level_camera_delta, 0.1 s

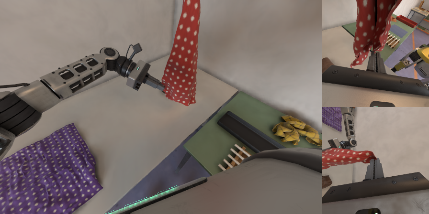R 84 -60 352, -94 27 22, -26 -96 6, 2. L 2 291 333, 88 43 -21, -24 0 -97, 2. Base. Head -17 52. Camera 1342, 0 78 62, 100 0 0

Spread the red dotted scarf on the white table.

R491501506499502498501 L479475496502489507498
